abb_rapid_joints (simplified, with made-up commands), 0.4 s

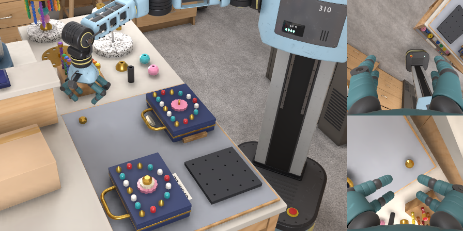R joints 89 57 -93 44 -87 88 -115, 531 -543 81, -2 1 -100, 22 -98 -2, 42, tips 19 -29 113, 19 29 114, -19 29 114, -19 -29 114. L joints 145 39 -126 84 -50 98 -55, 474 233 343, 0 0 -100, 0 -100 0, 112, tips 19 66 131, 19 -66 131, -19 -66 131, -19 66 131. Torso joints 618. Base. Camera 1408 128 920, -71 -31 -64, -42 90 3
T_ROB_R: MoveAbsJ [88.6,56.9,-92.9,44.0,-87.1,87.6,-115.5], v10, fine, tool0;
T_ROB_R: g_MoveTo 41.9;
T_ROB_R: Set_thumb [18.6,-29.2,113.4];
T_ROB_R: Set_index [18.6,28.9,113.6];
T_ROB_R: Set_middle [-18.6,29.3,113.7];
T_ROB_R: Set_ring [-18.6,-29.2,113.8];
T_ROB_L: MoveAbsJ [145.1,38.5,-125.8,84.5,-50.4,98.1,-54.7], v10, fine, tool0;
T_ROB_L: g_MoveTo 111.7;
T_ROB_L: Set_thumb [18.5,66.1,131.0];
T_ROB_L: Set_index [18.6,-66.1,131.0];
T_ROB_L: Set_middle [-18.6,-66.1,131.0];
T_ROB_L: Set_ring [-18.6,66.1,131.0];
Set_torso [617.5];
Set_base [0.0,0.0,0.0];

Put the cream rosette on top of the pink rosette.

T_ROB_R: MoveAbsJ [82.0,52.7,-92.5,35.7,-85.7,80.7,-115.2], v150, fine, tool0;
T_ROB_R: g_MoveTo 41.6;
T_ROB_R: Set_thumb [18.6,-29.0,113.1];
T_ROB_R: Set_index [18.6,29.2,113.6];
T_ROB_R: Set_middle [-18.6,28.8,113.1];
T_ROB_R: Set_ring [-18.6,-29.3,113.9];
Set_base [0.1,-0.1,0.0];
